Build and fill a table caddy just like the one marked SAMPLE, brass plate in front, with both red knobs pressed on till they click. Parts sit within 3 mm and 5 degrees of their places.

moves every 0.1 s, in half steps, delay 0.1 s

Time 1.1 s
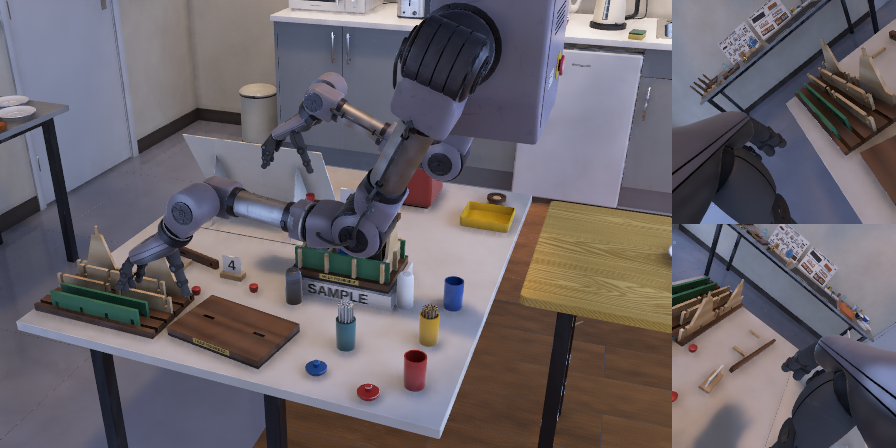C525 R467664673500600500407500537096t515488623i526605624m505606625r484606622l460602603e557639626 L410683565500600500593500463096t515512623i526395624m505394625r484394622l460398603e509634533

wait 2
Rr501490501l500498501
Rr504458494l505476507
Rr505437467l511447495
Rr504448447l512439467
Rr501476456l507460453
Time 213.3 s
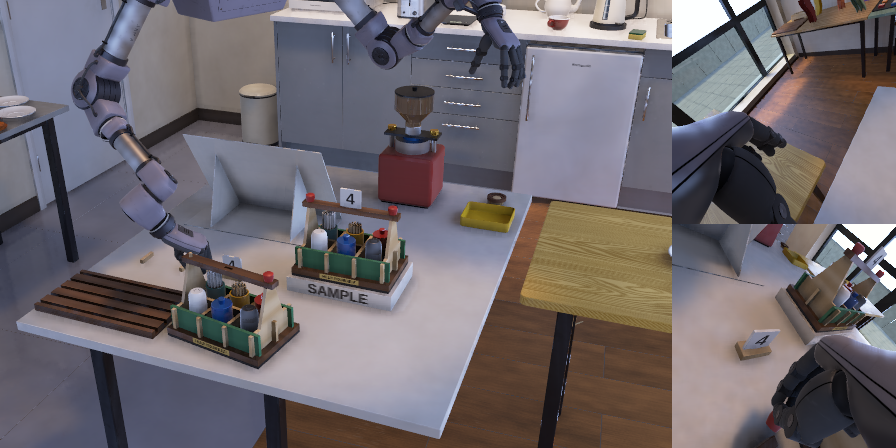C525 R411716638500600499596501527000t516545620i521554624m505552621r489540560l473538554e352619682 L592615696482598495441493581096t515512623i526395624m505394625r484394622l460398603e534612759

R510404451500462500500t500493504i500500501m500503504
R510412449500466500500t500495503i500499501m500501503
R507444465501478498500t500501502i500496501m500497501
Rt500504500i500496500m500496500
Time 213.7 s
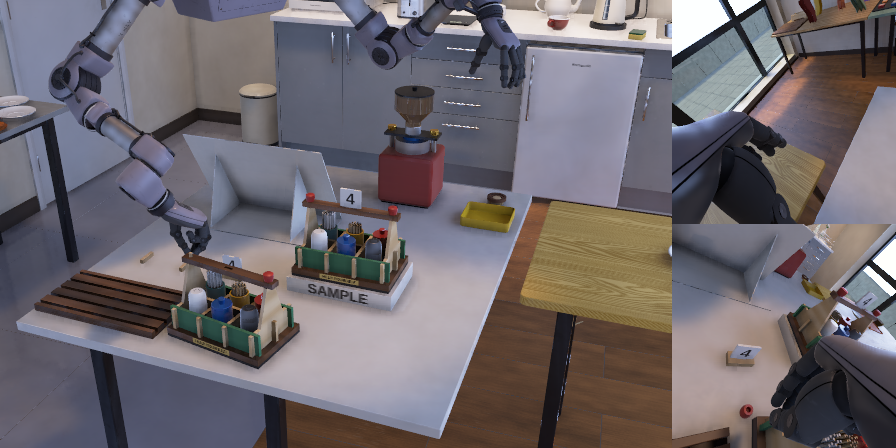C525 R413696628500600498586501551002t515539624i521554625m505556625r489540566l473538559e346611668 L592615696482598495441493581096t515512623i526395624m505394625r484394622l460398603e534612759

Ri500497499
Rt501514495i499491497m500493497r500500499l500500499
Rt503522491i499487495m500490495r500500497l500500497
R500500500t502518492i499490496m500496498
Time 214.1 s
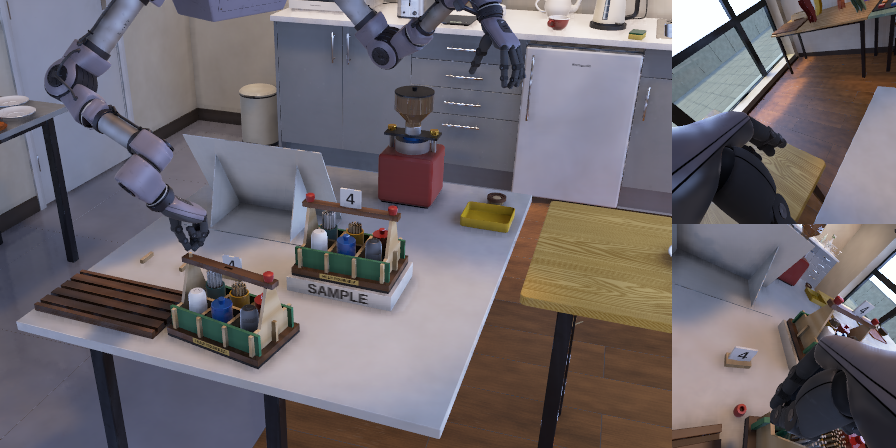C525 R413693627501600499584500555000t515542624i521552626m505551625r489540566l473538559e346610666 L592615696483598495441493581096t515512623i526395624m505394625r484394622l460398603e534612759

Rt501507497i500502500m500495496
Rt500483503i502523504m500488479l500500501
Rt498462503i504539502m500489462r500500502
Rt498455502i504542499m500495458r500500503l500500502
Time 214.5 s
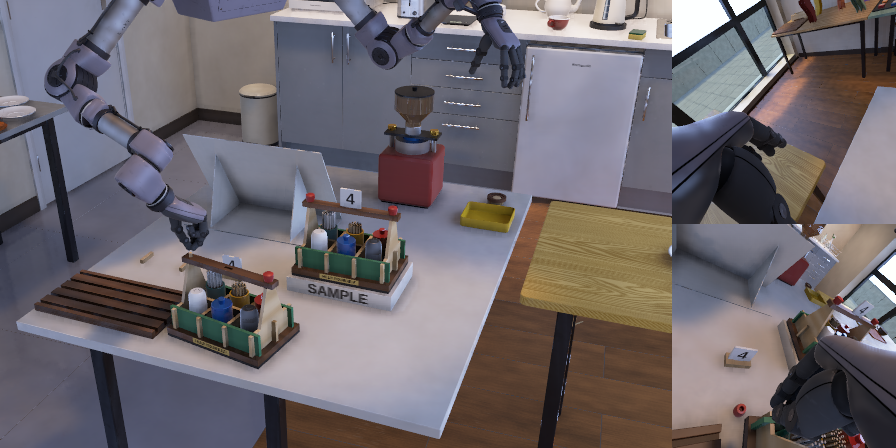C525 R413693627501600499584500554000t515542624i521557627m505547620r489540563l473538557e346610666 L592615696483598495441493581096t515512623i526395624m505394625r484394622l460398603e534612759

Rt500460498m500505471l500500502
Rt502475496i502519496
Ri502513497m500502495
hold
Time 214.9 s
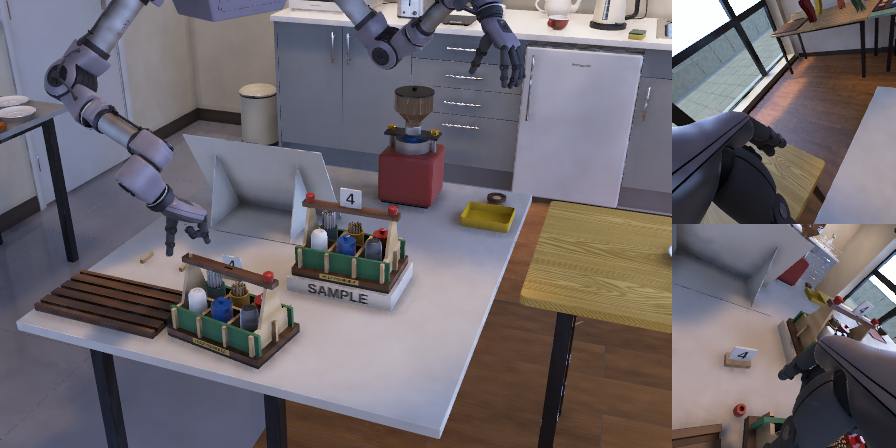C525 R413693627501600499584500554061t514493625i525595627m505544576r489540566l473538559e346610666 L592615696483598495441493581096t515512623i526395624m505394625r484394622l460398603e534612759

hold
hold
hold
hold
R500476500495508497500t500502501i500495501
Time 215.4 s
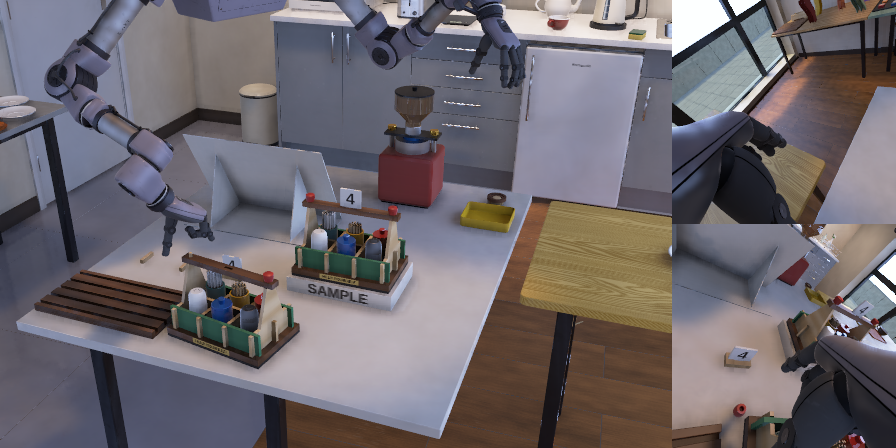C525 R413693627501600499584500554071t515488623i526605625m505544574r489540566l473538559e346610666 L592615696483598495441493581096t515512623i526395624m505394625r484394622l460398603e534612759

R501450498490518493500t500505501i499492501
R501434498486524488500t500508501i499489500
R510430498484528487500t500511501i499490500
R517432498483530489500t500511501i499490500
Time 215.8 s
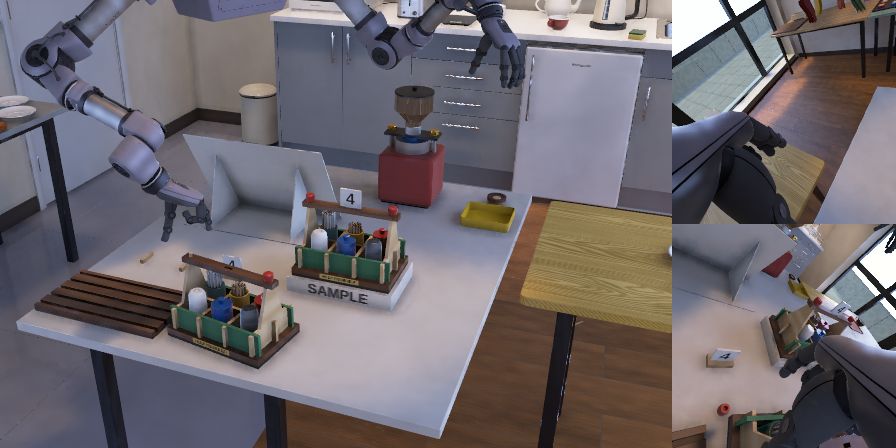C525 R414683626506599490591499542061t515493624i525594626m505544574r489540566l473538559e336598662 L591615696482598495441493581096t515512623i526395624m505394625r484394622l460398603e534612759

R525436495481532488500i499490500
R535442493480532487500t500505499i499489500
R542452492480530487500t500506499i499489500
R549472492480530492500t500509499i499489500
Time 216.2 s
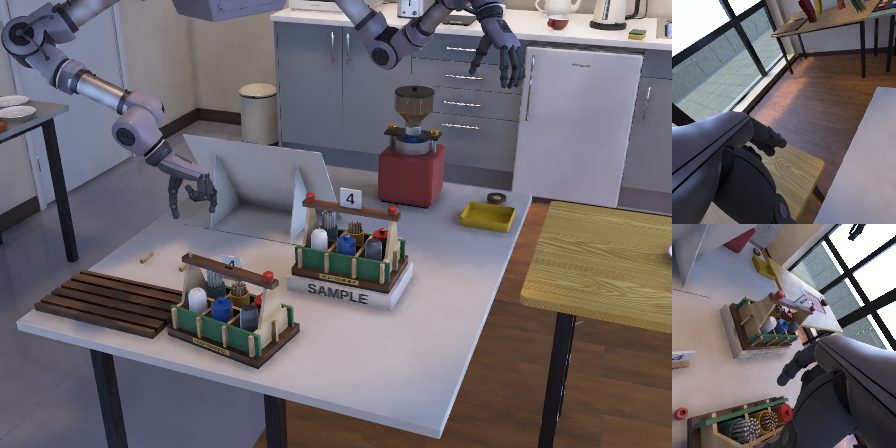C525 R420669624510596475598496521043t515504625i524581626m505544574r489540566l473538559e329585661 L591615696482598495441493581096t515512623i526395624m505394625r484394622l460398603e534612759

R554492492479532493500t500509500i500495500
R551520502476534494500t500510500i500495500
R540542509477534497500t500510500
R525556517479534498500t500499500i500499500
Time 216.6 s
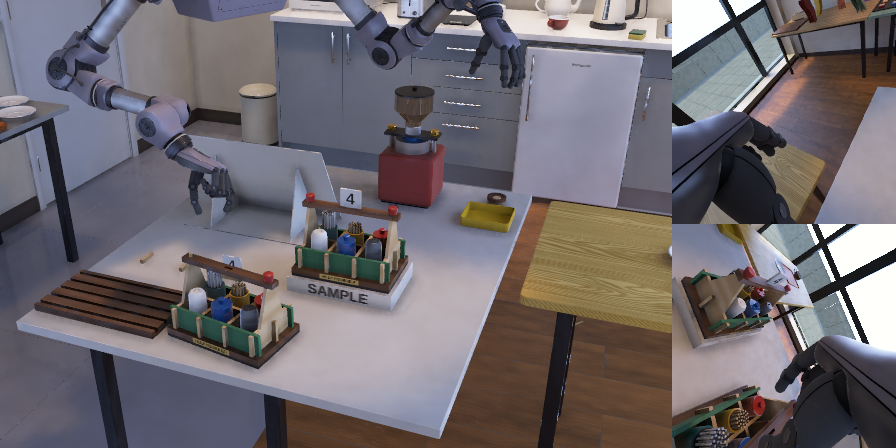C525 R430669623507591458600492498028t515515625i523573626m505544574r489540566l473538559e339609688 L592615696483598495441494581096t515512623i526395624m505394625r484394622l460398603e534612759

R515562519478534500500t500505499i499491498m500500499r500500499l500500499
R504566522477532501500t499500500i500499500m500499500r500500501l500499500
R500566527479532502500t500505500r500500501
R498546521483522502500t501509499i500494499m500500499r500500499l500500499
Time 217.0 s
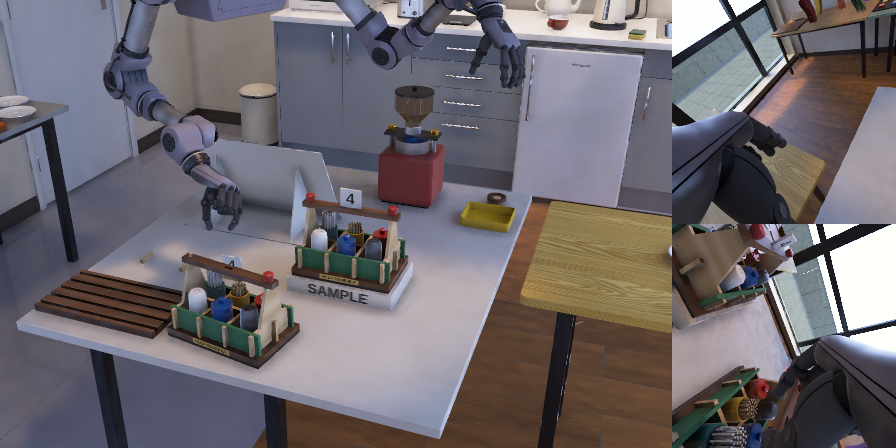C525 R432682626495583445596490475022t515519624i522568625m505543574r489540566l473537559e363621717 L592615696483598495441494581096t515512623i526395624m505394625r484394622l460398603e534612759

R499530515490512502500t500502500i500502500m500501500r500500499l500501500
R496520507493512501500
R496520507493510501500m500500501r500500501l500500501
R498524512495508502500
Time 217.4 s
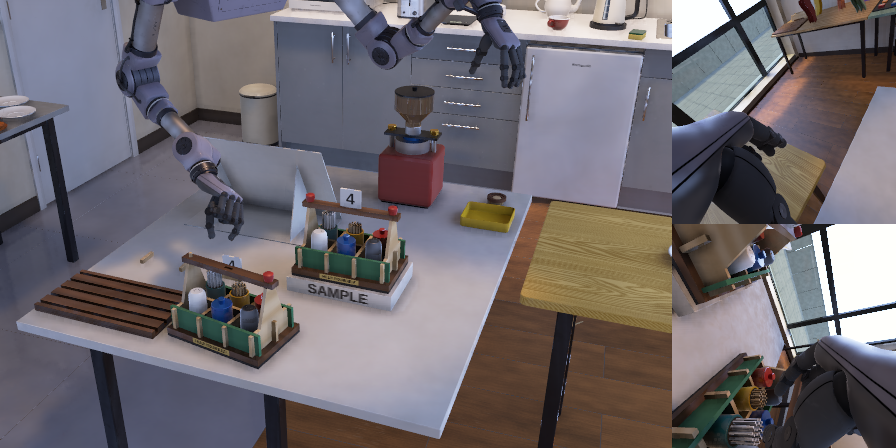C525 R431688629487578439593488465020t515522624i523570625m505544574r489540565l473538559e369621723 L592615696483598495441493581096t515512623i526395624m505394625r484394622l460398603e534612759

R498524512496508500500
R496528512493512501500
R492544516487518503500
R488558523486522502500
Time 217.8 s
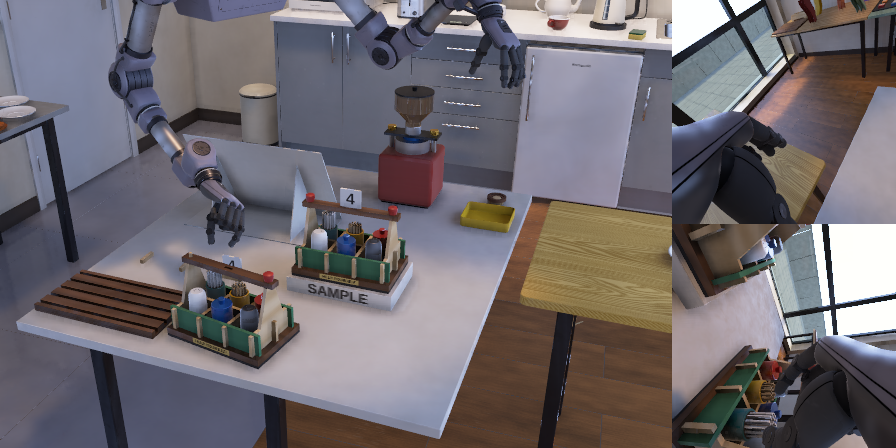C525 R430694632480575437590488458021t515522624i523571625m505544575r489540566l473538560e366622719 L591615696482598495441493581096t515512623i526395624m505394625r484394622l460398603e534612759

R484572530491514500500
R478586534496506500500
R474592529
R478592525
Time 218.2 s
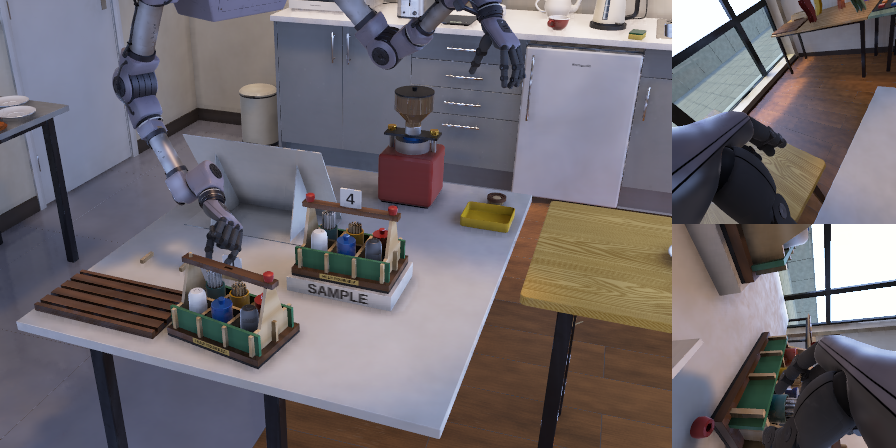C525 R426710638473570434586486451021t515522624i523571625m505544575r489540566l473538560e369624716 L591615696483598495441493581096t515512623i526395624m505394625r484394622l460398603e534612759

R487576516
R494556508
R499528502
R500510500
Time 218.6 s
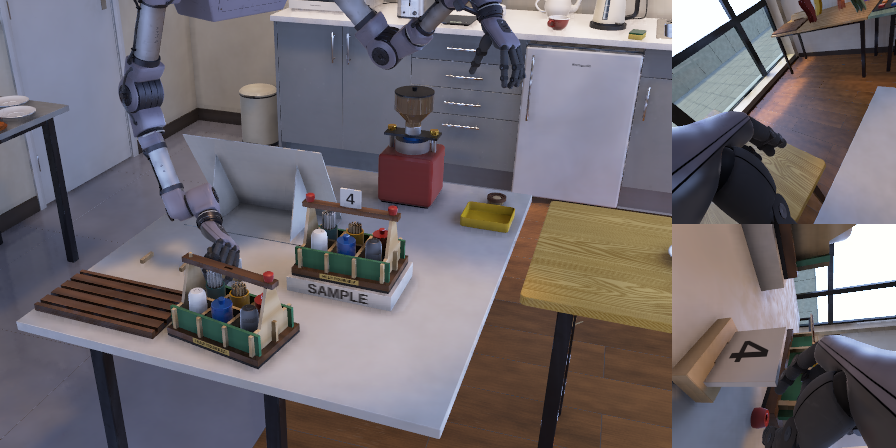C525 R423725641474570434586486451021t515522624i523571625m505544575r489540566l473538560e374628709 L592615696483598495441493581096t515512623i526395624m505394625r484394622l460398603e534612759

hold
hold
R496508491
R491518482
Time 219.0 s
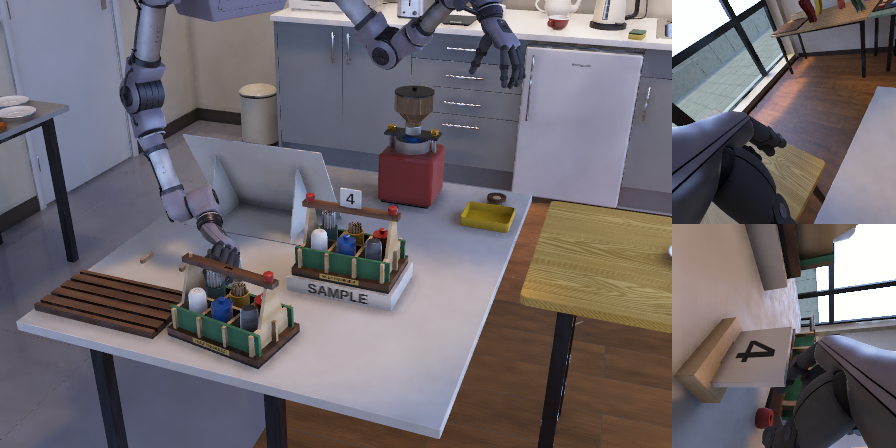C525 R423726641474571434586486451021t515522624i523571625m505544574r489540566l473538560e375628708 L592615696483598495441493581096t515512623i526395624m505394625r484394622l460398603e534612759

R491522478
R492520480
R494518486
R496512487
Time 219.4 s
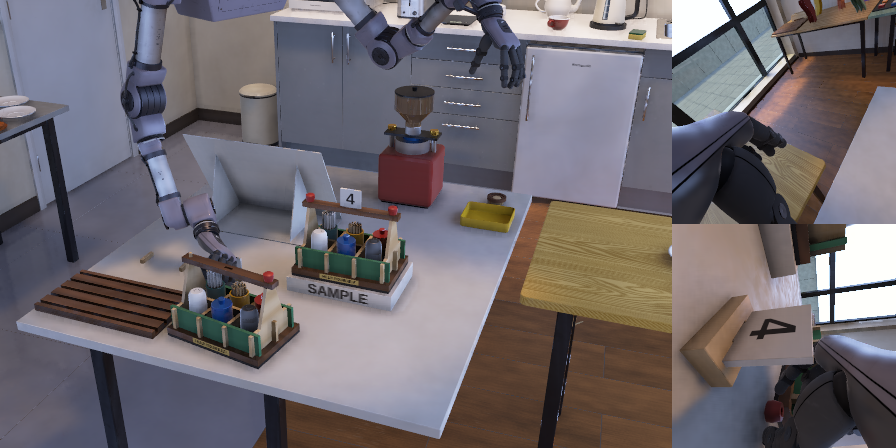C525 R421730636474571434586486451021t515522624i523571625m505544575r489540566l473538560e377630703 L592615696483598495441493581096t515512623i526395624m505394625r484394622l460398603e534612759

R497506492
Rt502500500
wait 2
Rt503503500i500497500
Rt502504500i500496500
hold
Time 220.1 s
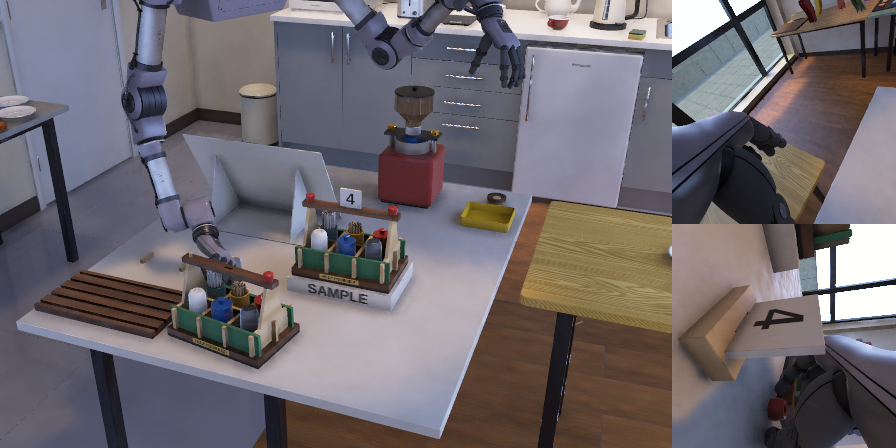C525 R421731635474571434586486451020t513522624i523571625m505544575r489540566l473538560e378630700 L592615696483598495441493581096t515512623i526395624m505394625r484394622l460398603e534612759

Rt502504500i500495500
Rt502504500i500495500
Ri499495500
R497504501502500501500t501503501i499494500
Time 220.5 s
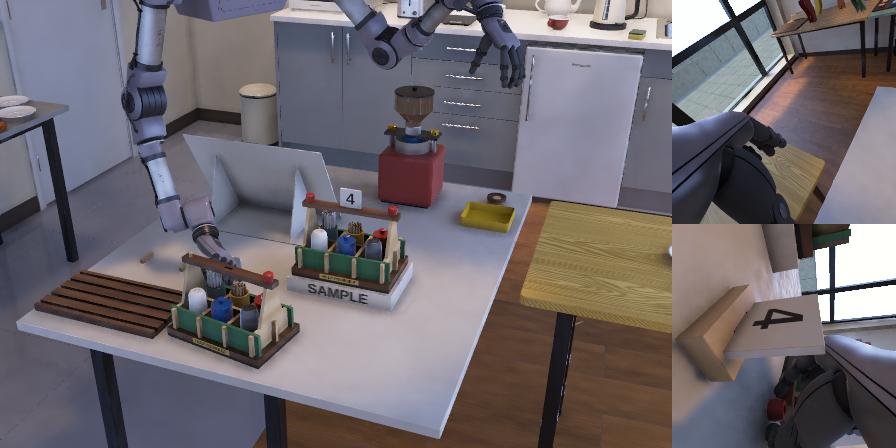C525 R421731635474570434586486451015t514526624i522568626m505544575r489540566l473538560e378630700 L592615696483598495441493581096t515512623i526395624m505394625r484394622l460398603e534612759

Rt501503500i499493499
Rt501504500i500493499
Rt501505500i499492499
hold
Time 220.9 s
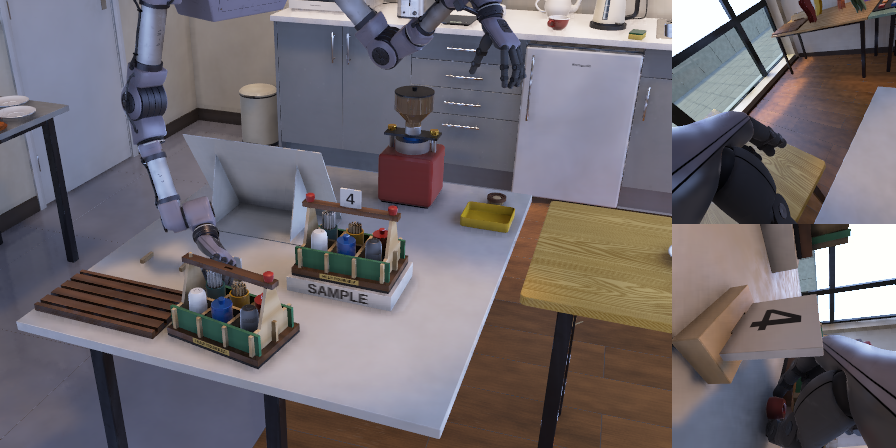C525 R422731635474571434586485451010t515529624i522565626m505544575r489540566l473538560e377630700 L592615696483598495441494581096t515512623i526395624m505394625r484394622l460398603e534612759

Rt501502499i500495498
Rt501506498i499491497m500500497r500500498l500500498
Rt501508497i499489496r500500497
Rm500500497l500500497
Rm500500497r500500497
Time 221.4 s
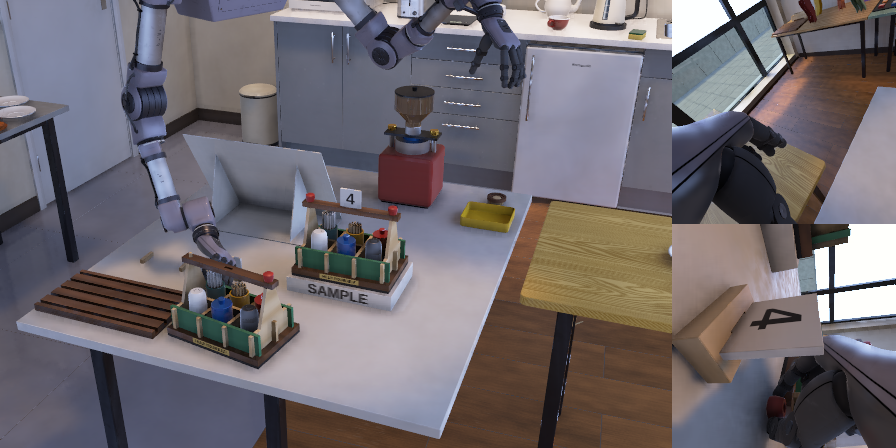C525 R422731635474571434586485451007t515531624i522564626m505544572r489540564l473538558e377630700 L592615696483598495441494581096t515512623i526395624m505394625r484394622l460398603e534612759

Rm500500497r500500497l500500498
Rm500500497l500500498
Rm500500497r500500497l500500498
R495498504
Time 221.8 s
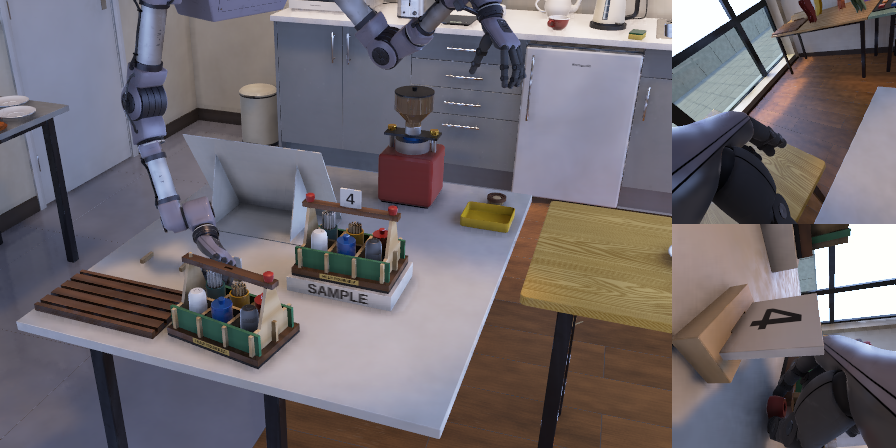C525 R422731635474571434586485451007t514531624i522564626m505544568r489540561l473538555e377630700 L592615696483598495441494581096t515512623i526395624m505394625r484394622l460398603e534612759

R495484504m500500497r500501497l500501498
R499464502503500499500t501506499i499492498m500500497l500501498
R501450498508498497500t501504500i499495499m500501498r500501499
R500434500515498497500m500501500l500501500
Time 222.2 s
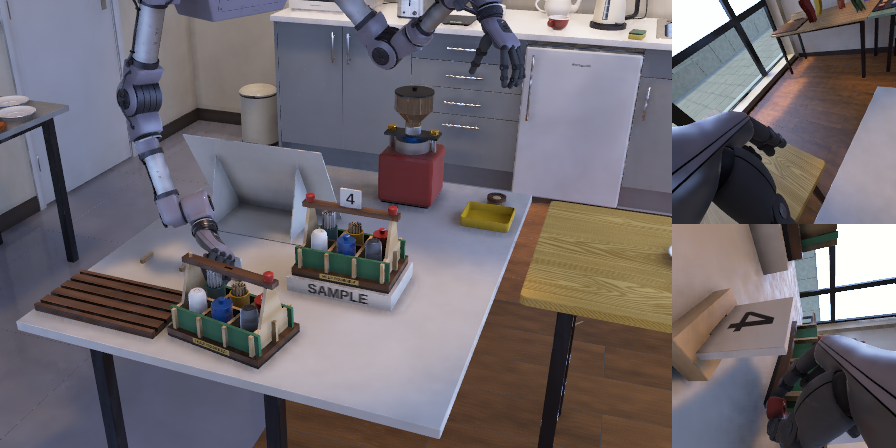C525 R421726635474572436586486451008t514530624i522562626m505544565r488541558l473539553e374629703 L592615696482598495441493581096t515512623i526395624m505394625r484394622l460398603e534612759

R502420501522498493500i500496499m500500502r500500501
R505418503523498490500t502506498i500495498r500500502l500500501
R505438503518498491500t502507498i500494498r500500501
R505458503513498496500t502508498i500493498r500501500
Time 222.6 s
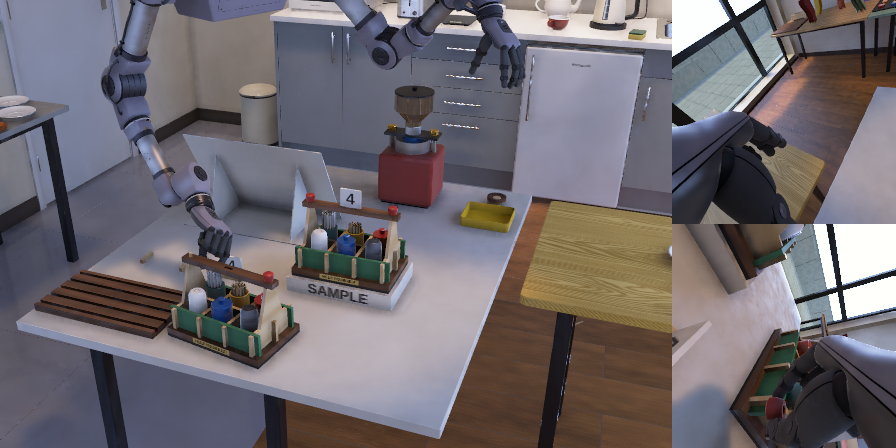C525 R422710636480583447586490450008t514530624i522562626m505544566r488541559l473539553e363623711 L591615696482598495441493581096t515512623i526395624m505394625r484394622l460398603e534612759

R505468503511500497500t501508498i499492498m500500499r500501499l500501499
R507468504509500496500t501509498i499491498m500501498r500501498l500501498
R504468502508500497500m500500497r500501498
R504468502510500498500m500501498r500501498
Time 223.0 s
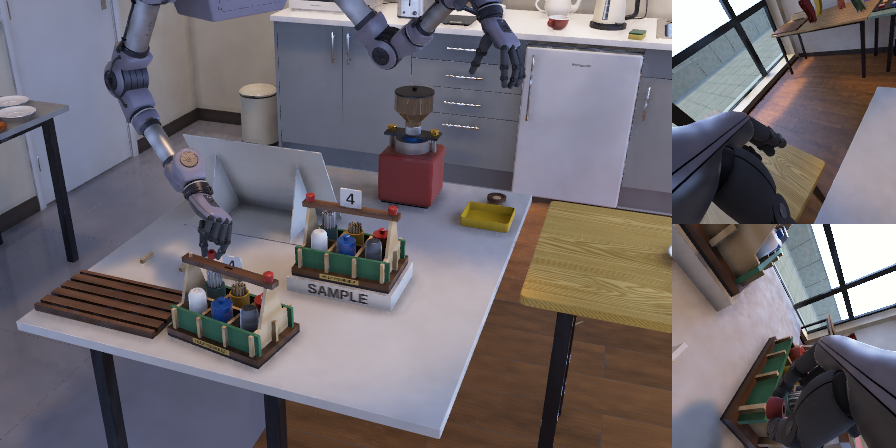C525 R423703637483588455586491450008t514530624i522562626m505545565r488542558l472540552e363621718 L592615696482598495441494581096t515512623i526395624m505394625r484394622l460398603e534612759

R510466507513500497500m500500498
R513462514516500495500
R515460515518498496500
R519456516521498495500t502506498i499494498
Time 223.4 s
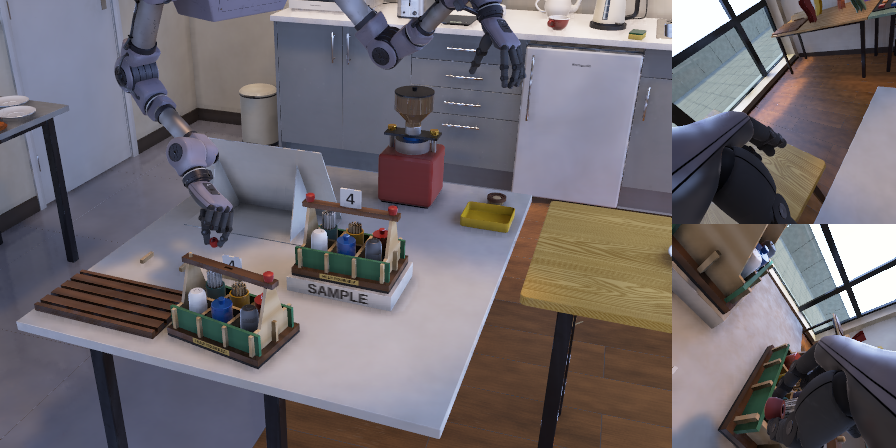C525 R425696639487592464586492450008t514531624i522562626m505545563r488543556l472540552e368619726 L592615696483598495441494581096t515512623i526395624m505394625r484394622l460398603e534612759

R532452525527500491500m500500501r500499501
R543454538532500490500t502508498i499493497
R553470545535498489500t502509498i499492497
R556490549536498487500r500500499
